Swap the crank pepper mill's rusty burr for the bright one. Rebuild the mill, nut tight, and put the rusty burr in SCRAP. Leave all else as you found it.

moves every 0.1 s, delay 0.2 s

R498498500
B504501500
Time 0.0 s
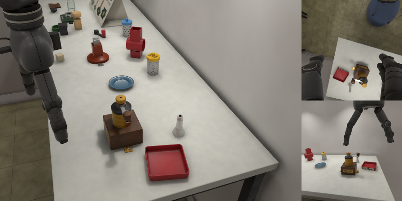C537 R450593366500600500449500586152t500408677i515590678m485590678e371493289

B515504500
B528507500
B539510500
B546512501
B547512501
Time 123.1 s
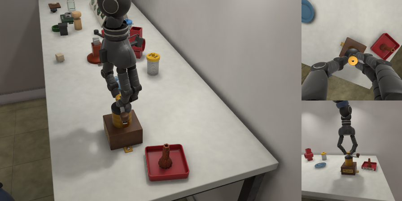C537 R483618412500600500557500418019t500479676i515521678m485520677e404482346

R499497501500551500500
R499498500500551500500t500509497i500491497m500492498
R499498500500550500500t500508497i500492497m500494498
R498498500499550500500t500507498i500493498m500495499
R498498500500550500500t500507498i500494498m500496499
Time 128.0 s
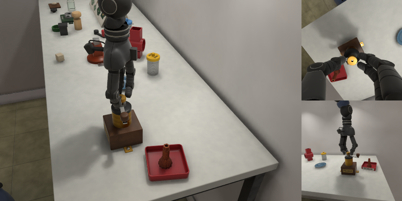C537 R483618411500600500513500599033t500472676i515528678m485528679e419507325

R499498501499451500500
R499498501500450499500e498493507
R499498501500450499500
R499498501500449500500
R499498501500449500500
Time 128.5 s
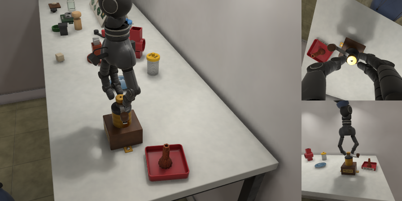C537 R483618411500600500430500571033t500472676i515528678m485527679e416501329

R498499502500450500500
R498499501500450499500
R498498500500450499500e495492507
R498497501500449499500
R498498501500449500500
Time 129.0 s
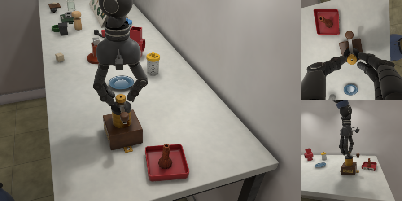C537 R483618412500600500401499486033t500472676i515528678m485527679e412494334

R498498501500450500500
R498498501500450500500
R498498500500449499500
R498498500500449499500
R497498500500450500500
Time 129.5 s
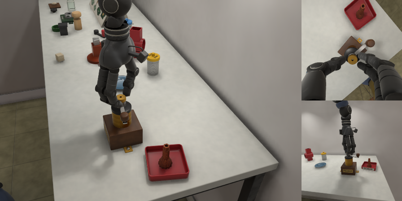C537 R483618412500600500453499412033t500472676i515528678m485527679e408487340

R497499500500449500500e495492511
R498499500500450500500
R498498500500450500500e498496506
R498497499500452500500e501500501
R499498500500466500500
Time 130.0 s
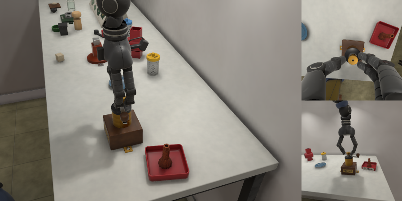C537 R483618412500600500543500410033t500472676i515528678m485527679e403481347

R499499500500485500500
hold
hold
Rt500500501i500497500m500497500
Rt500504501i500494500m500494500
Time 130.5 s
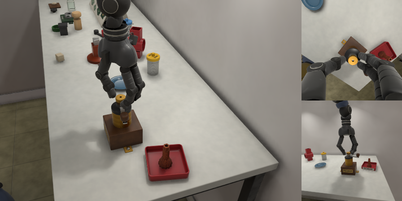C537 R482618412500600500581500441033t500472676i515528678m485527679e402479348

Rm500494499
Rt500505500i500494500m500495500
Rt500502499i500498499m500498499
Rt500506498i500495498m500495499
R498498501500501500500t500509496i500492497m500492497
R498498501500515500500t500508497
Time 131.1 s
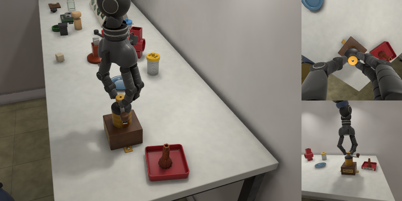C537 R483618412500600500581500441023t500477676i515523678m485521678e402479348

R499498501500535500500t500507497i500492497
R499498501500547499500t500509497i500490497m500491497e513517483
R499497501500551499500t500511496i500489496m500490496
R499497501500551500500t500512495i500489496m500489496
R499498501500551500500t500514495i500488496m500489496
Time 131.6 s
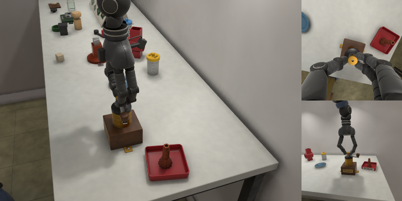C537 R483618412500600500541500409019t500479675i515521678m485520678e405483344

R499497501500550500500
R499497500500550500500t500513495
R499497500500550500500
R498497500500551500500
R498498500500551500500i500490497m500490497
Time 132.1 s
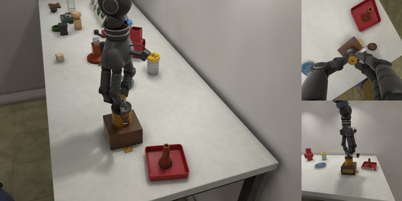C537 R483618412500600500450500413018t500479676i515520678m485519677e410490337

R499498500500551500500
R499497500500550500500t500512496m500491497e511517490
R498497500500550500500
R498498500500550500500i500491497m500492497
R498498500500551500500t500511496i500492497
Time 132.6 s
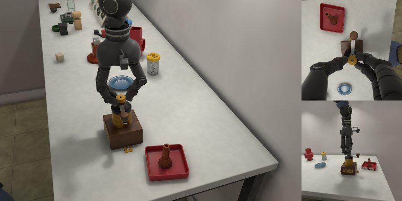C537 R484618412500600500401500488019t500478676i515520678m485519678e414497331

R498498500500551500500
R498498500500550500500i500493498m500493498
R498498500500549500500
R498498500500549501500e509515492
R497498500500548501500
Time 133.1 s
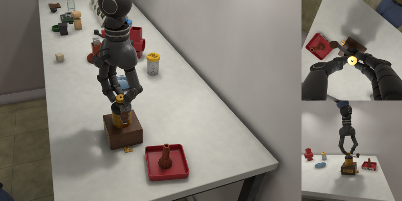C537 R484618411500600500432500573019t500478676i515520678m485519678e417503327

R497498501500548500500t500510497
R497498501500548500500i500493498m500494498
R497498501500548500500t500509497i500494498
R497498500500548500500
R497498501500549500500t500508497i500495498e506514493
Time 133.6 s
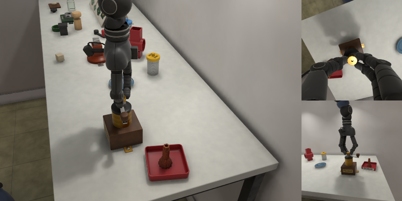C537 R483618411500600500514500599019t500478676i515520678m485519678e420509324

R497498501501549500500m500495498
R497498501500548500500
R497498501500548500500m500494498
R498498502500548500500t500509497i500493497m500493497
R498498501500535500500i500492497m500492497
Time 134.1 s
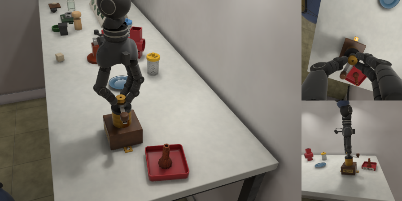C537 R483618411500600500586500551019t500478676i515521678m485520678e422514322

R498498501500515500500
Rt500510496m500492497
hold
Rt500509497
Rt500504499i500497499m500497499
Rt500499500i500501500m500501500
Rt500498500i500502500m500502500
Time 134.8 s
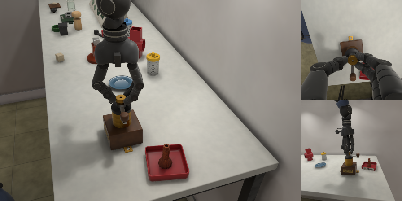C537 R483618411500600500599500513020t500478676i515521678m485520678e422515321

Rt500497500i500503500m500503500
Rt500496500i500503500m500503500
Rt500496500i500504500m500505500
Rt500497500
hold
R499498500500486500500t500499500i500501500
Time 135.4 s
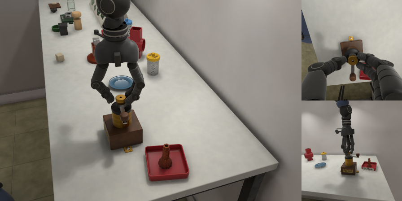C537 R482618411500600500599500514030t500473676i515526678m485525678e422515321

R499498500500466500500
R499498500500455500500
R499498500500452499500
R500498500500452499500
R500498500500452500500
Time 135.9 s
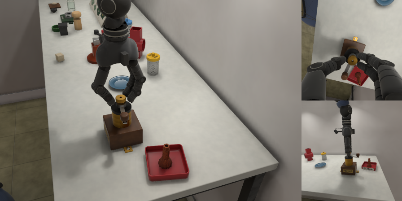C537 R483618411500600500581500559033t500472676i515527678m485527678e421513322

R499498500500452500500
R499498500500452500500
R499499500500451499500
R500498501500451499500
R499498501500452500500e498493506
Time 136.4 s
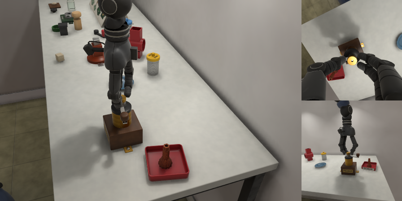C537 R483618411499600500504500600033t500472676i515527678m485527678e419507325

R499498501499452500500
R499499501500450499500
R499498501500450499500
R499498501500450500500
R499498501500450500500e497492508
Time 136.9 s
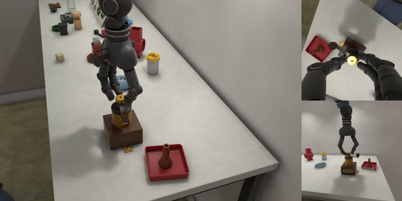C537 R483618411500600500423500564033t500472676i515527678m485527678e416501329

R498499501500450500500
R498498501500449499500
R498498501500449499500
R498498502500449499500
R498498501500450500500
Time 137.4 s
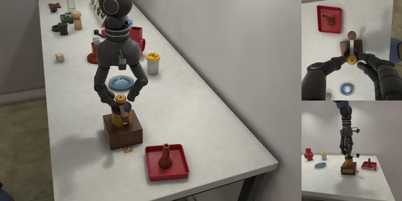C537 R483618412500600500403500476033t500472676i515527678m485527678e412495334

R498498501500449500500e495491509
R498498500500450500500
R498498500500449499500
R498498501500450499500
R497498500500449500500
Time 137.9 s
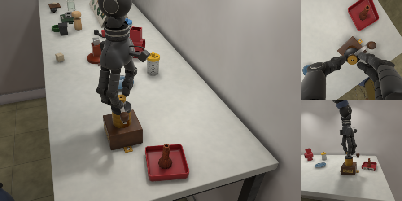C537 R483618412500600500461500408033t500472676i515527678m485527678e408488340

R497498500500449500500
R498498500500450500500e495492511
R498498500500451500500e498497506
R498499499500452500500e501500501
R498499499500465500500
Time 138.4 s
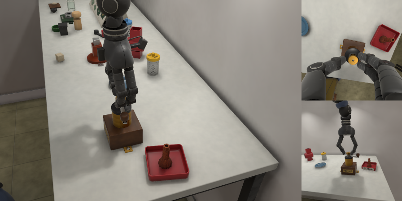C537 R483618412500600500551500414033t500472676i515527678m485527678e403481347

R499498500500485500500
hold
hold
Ri500498500m500499500
Rt500504501i500495500m500495500
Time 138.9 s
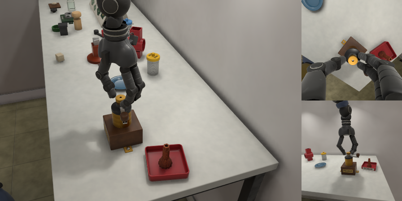C537 R483618412500600500581500441033t500472676i515527678m485527678e402479348

Ri500495500
Rt500504500i500495500m500495500
Ri500499500m500499500
Rt500507497i500494498m500495498
Rt500514495i500489496m500490496
Rt500518493i500486495m500486495
hold
R499498501500514500500i500486495
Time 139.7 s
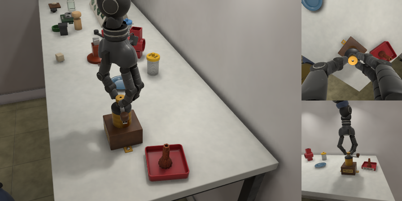C537 R483618412500600500580500441019t500479675i515521677m485520677e402480348

R499498501500535500500t500515494
R499498501500547500500i500487496m500489497e512517483
R499498501500550499500t500514495
R499498501500551500500t500513495i500488496
R499498501500551500500i500489496m500490497
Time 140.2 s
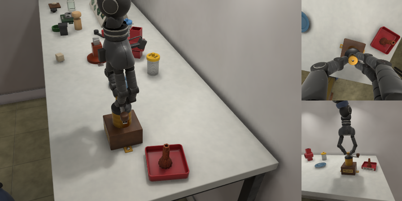C537 R483618412500600500541500409018t500480675i515520677m485520677e405483344

R499498500500550500500t500512495m500491497
R499498500500551500500t500511496i500490497m500492497
R499498500500551500500t500511496i500491497
R499498500500551500500m500493498
R498498500500551500500t500511496e512517489
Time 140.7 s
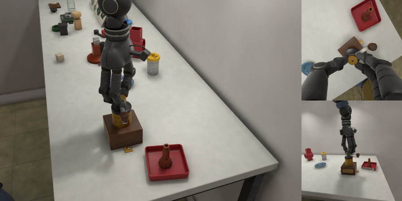C537 R483618412500600500450500413018t500479676i515520678m485520677e409490337

R498498500500551500500
R498498500500551500500
R498498500500550500500t500510496i500492497m500494498
R498498500500550500500
R498498500500550501500m500495498
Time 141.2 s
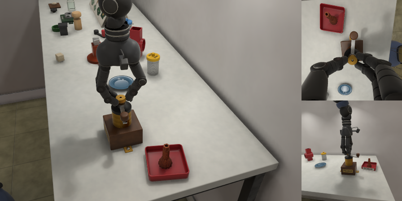C537 R484618412500600500401500489019t500478676i515520678m485519677e414497331

R498498500500550501500t500511496i500493498m500494498
R498498500500551500500e509516491
R497498500500550500500
R497498500500550500500
R497498501500549500500
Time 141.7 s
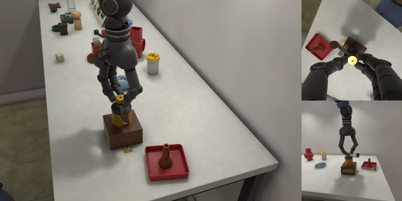C537 R484618411500600500432500574019t500478676i515520678m485519677e417504327

R497498501500548500500
R497498501500548500500
R497498501500548500500e507514494
R497498501501548500500
R497498501501548500500
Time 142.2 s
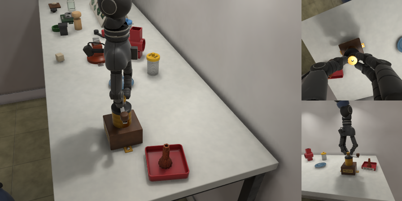C537 R483618411500600500516500599019t500478676i515520678m485519677e419509324

R497498501500548501500
R497498502500548501500
R498498502500548500500e506511496
R498498502500547500500
R498498502500533500500
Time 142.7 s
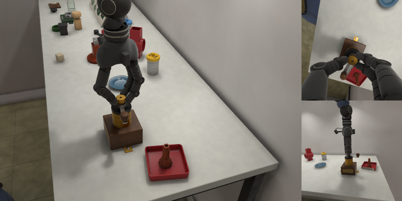C537 R483618411500600500587500550019t500479676i515520678m485520678e422514322

R498498501500513500500
hold
hold
Rt500506498i500496499m500496499
Rt500501500i500499500m500499500
Rt500499500i500501500m500501500
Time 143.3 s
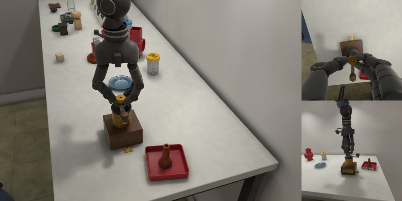C537 R482618411500600500599500513020t500478676i515521678m485520678e423516321

Rt500497500i500502500m500502500
Rt500496500i500503500m500503500
Rt500495500i500506500m500505500
Rm500506500
hold
Rt500499500i500501500m500502500
hold
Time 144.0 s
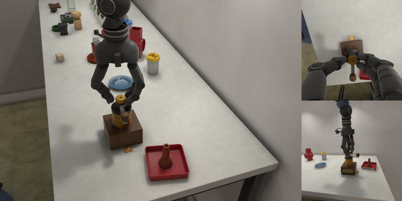C537 R482618411500600500599500514031t500472676i515527678m485526678e423516321

R499498501500493500500e499498501
R499498500500475500500
R499498500500459499500
R499498500500452499500
R499499499500451500500
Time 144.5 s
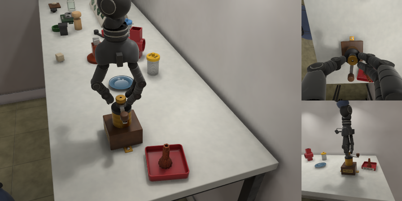C537 R483618411499600500596501530033t500472676i515528678m485528678e422514322

R500499500500450500500
R500498500500450500500
R499497501500450499500
R499498500500450499500
R499498500500450500500e498493506
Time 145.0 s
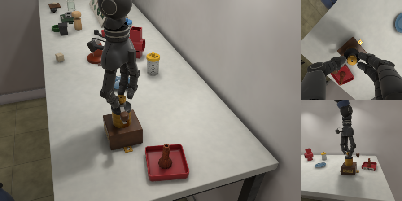C537 R483618411499600500536500593034t500472676i515528678m485528678e419509324

R500498501500450500500
R500499501500451499500
R499499501500450499500
R498498501500450500500
R499498502500451500500e497492508
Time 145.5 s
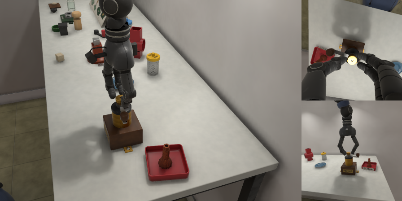C537 R484618411500600500447500585034t500472676i515528678m485528678e416503328

R499498501500450499500
R498499501500450499500
R498498501500450499500
R498498501500450500500
R498498501500451500500e496491509
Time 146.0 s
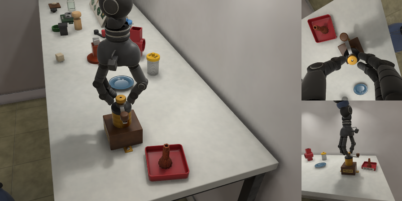C537 R483618412500600500400500509034t500472676i515528678m485528678e413496332

R498498501500451499500
R498498501500450499500
R498498501500450500500
R498498501500450500500
R498498500500450499500
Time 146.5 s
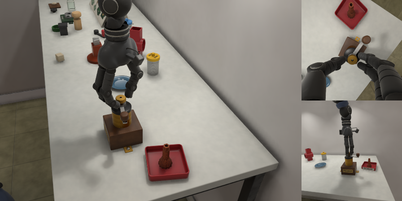C537 R483618412500600500433500426034t500472676i515528678m485528678e409489338

R497498500500451499500e495491509
R497498500500450500500
R498499500500452500500
R498499500500469500500
R499498500500489500500
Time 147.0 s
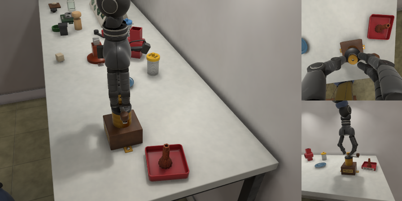C537 R483618412500600500519500402034t500472676i515528678m485528678e405482345

hold
R499498500
Rt500503500i500495500m500496500
Rt500510500i500494500m500489500
Ri500494499
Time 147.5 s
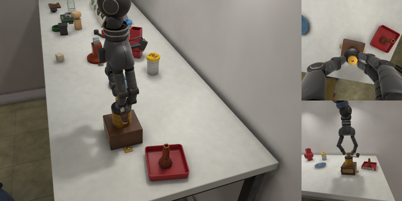C537 R483618412500600500545500411034t500472676i515528678m485528678e403480347

Rt500504500i500494500m500495500
Rt500504498i500495498m500497498
Rt500515493i500487495m500489495
R499499501500503500500t500524489i500481492m500482492
R499498501500521500500t500524489i500481493m500482493
R499498500500541499500t500525488i500480492m500480492
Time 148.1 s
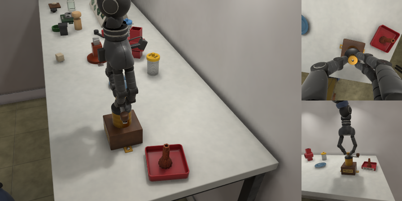C537 R483618412500600500545500411019t500479676i515522678m485520678e403480347

R499498500500550499500i500479492
R499498500500552500500i500480492
R499498500500551500500
R499498500500551500500
R498498500500550500500
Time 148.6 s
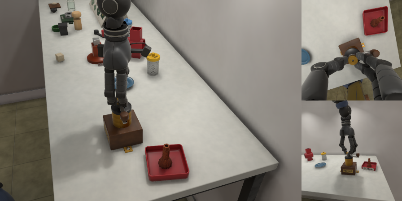C537 R483619412500600500479500402017t500480676i515521677m485519677e407485342

R498498500500550500500
R498498499500550500500i500481493m500482493
R498497499500550500500
R498498500500550500500e511518488
R497498500501550500500
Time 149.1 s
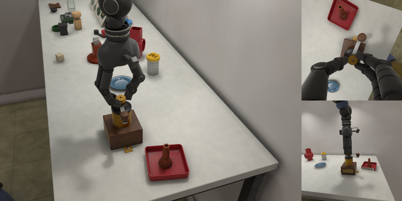C537 R484619412500600499409500459017t500480676i515520677m485518677e411492336

R497497500501550500500e511519488
R497498500500549501500e513521489
R497498500500549501500
R497497500500550500500
R496498501500550500500
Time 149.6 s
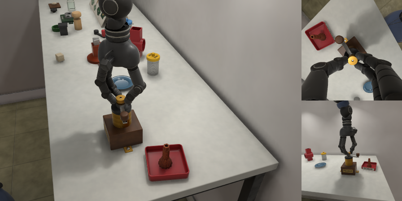C537 R484619411500600500412500548017t500479676i515520677m485518677e416501329

R497498501500550500500e509514494
R497497501500550501500t500524489i500483493
R497497501500543501500
R497498501500530500500e501502500
R497497502500521500500
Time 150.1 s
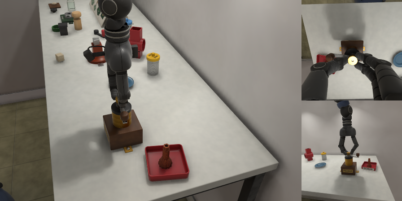C537 R483619411500600500486500599017t500479676i515520677m485519677e419507325

R498497502500517500500
R498498502500516500500
R498497502500515500500e501501500
R498497502500516500500e498495503
R498498502500516500500e496492504
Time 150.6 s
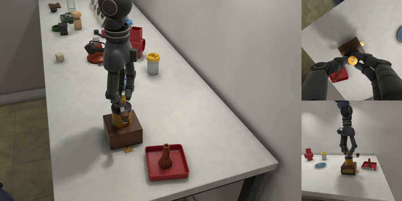C537 R483619411499600500529500596017t500479676i515520677m485519677e419508325

R498498501500516500500
R498497501500516500500
R498498501500514500500
R498498502500510500500
R498497502500507500500
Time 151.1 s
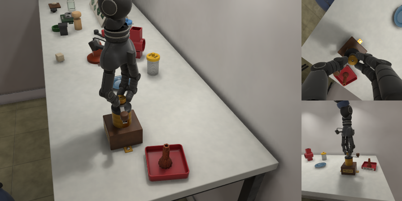C537 R483619411499600500555501583017t500479676i515520677m485519677e418506326

R498497501501506499500
R498498500500499500500
hold
R499498501
hold
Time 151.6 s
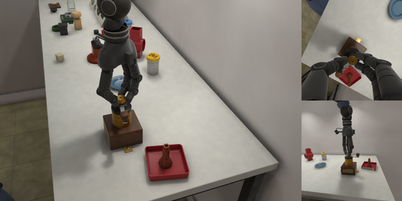C537 R483619411500600500564500577017t500480676i515520677m485519677e418507325

hold
R498498501500504500500
R498498501500507500500
R498498501500509500500
R498498501500509499500
hold
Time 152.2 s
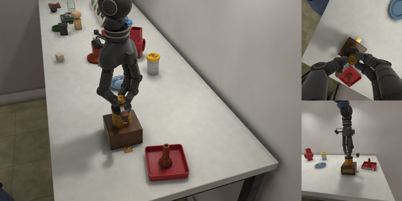C537 R483619411499600500566501575017t500479676i515520677m485519677e418507325

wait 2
Rt500513495i500492497m500490496
Rt500501500i500500501m500499500
Rt500499500i500502500m500501500
Rt500498500i500503500m500502500
Rt500497499i500504499m500503499
R499499500500501500500t500495500i500505500m500505500
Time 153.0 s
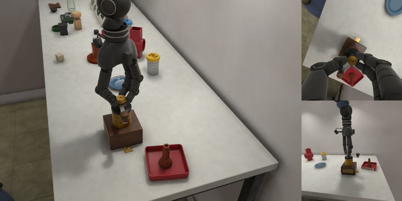C537 R483619411500600500571500570022t500477676i515521678m485522678e418507325

Rt500495500m500505500
Ri500503501
hold
hold
R498485501t500495500i500506500m500505500
R496471500t500487500i500514500m500513500
